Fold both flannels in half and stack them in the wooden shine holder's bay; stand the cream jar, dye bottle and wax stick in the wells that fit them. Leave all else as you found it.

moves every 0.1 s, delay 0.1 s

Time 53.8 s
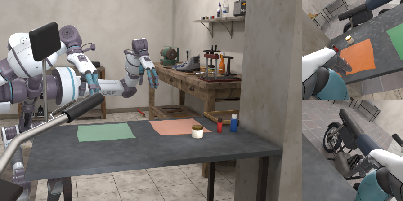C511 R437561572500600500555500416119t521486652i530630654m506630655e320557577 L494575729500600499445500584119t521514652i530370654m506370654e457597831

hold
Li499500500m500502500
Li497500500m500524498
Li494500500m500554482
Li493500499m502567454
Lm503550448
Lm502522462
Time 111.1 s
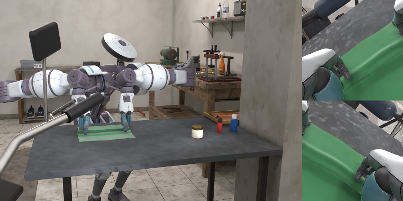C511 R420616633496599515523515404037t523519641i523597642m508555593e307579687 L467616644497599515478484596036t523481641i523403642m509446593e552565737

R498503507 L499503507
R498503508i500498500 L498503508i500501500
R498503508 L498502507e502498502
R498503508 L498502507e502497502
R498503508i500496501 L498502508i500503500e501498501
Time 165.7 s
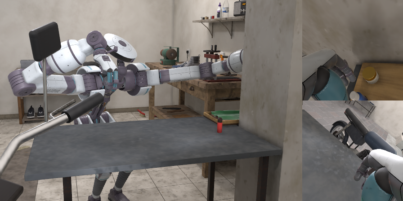C511 R451566635500600499546499411036t523519641i523597642m509554593e336563665 L689585732500600499417500556054t521479653i530405655m505405655e600566831

L448499481500505500500e500501516
L448499481500504501500
L448499480500504501500
L448499480500505501500
L448499480500505501500e500500501
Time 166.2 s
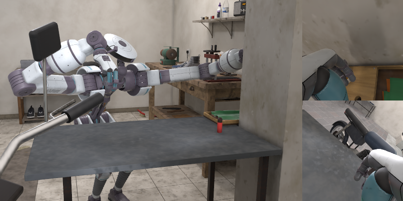C511 R451566635500600499546499411036t523519641i523597642m509554593e336564665 L662585722501600499422501563054t521479653i530405655m505405655e599568839

L448499480500505501500e500497498
L448499479501505501500e500497494
L448498479500505501500e500497493
L448499480500505501500e500497492
L449498481500504501500e500496489
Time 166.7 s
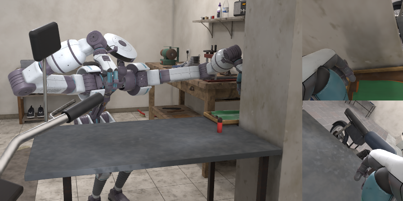C511 R451566635500600499546500411036t523519641i523597642m509554593e336563665 L632584710501600500429501570054t521479653i530405655m505405655e599567837

L449499480500504501500e500496486
L449499480500505501500
L449499480500505501500
L449498480500505501500
L449498479501505501500e498492476
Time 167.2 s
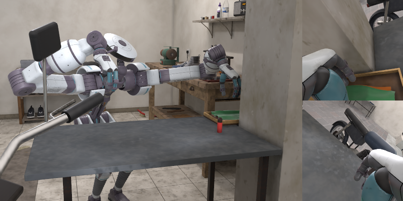C511 R451566635500600499546499411036t523519641i523597642m509554593e336563665 L607583700501600499434501575054t521479653i530405655m505405655e599566831

L450499478501504501500e498492476
L453498474500505501500e497493472
L461501466500506501500e496497464
L470497457500506500500e493494458
L483501451500505500500e491496454
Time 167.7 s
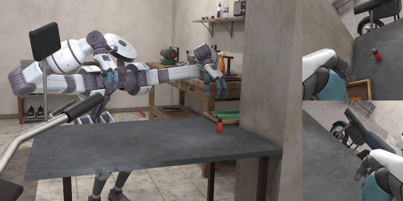C511 R451566635500600499546499411036t523519641i523597642m509554593e336563665 L583582685500600500441500581054t521479653i530405655m505405655e598562816

L494499446499505500500e489496455
L503502446500505500500e487499453
L508503446500505500500e486501456
L509507446499504500500e484502456
L509514448e483505458
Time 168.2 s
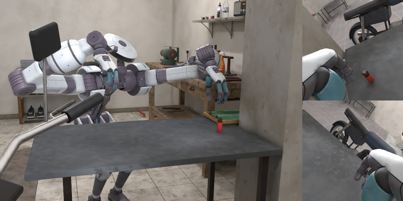C511 R451566635500600499546499411036t523519641i523597642m509554593e336563665 L582583657499600501449499586054t521479653i530405655m505405655e591561791

L508520450498501499500e483508461
L508523458e485509467
L506516476
L503504493
hold
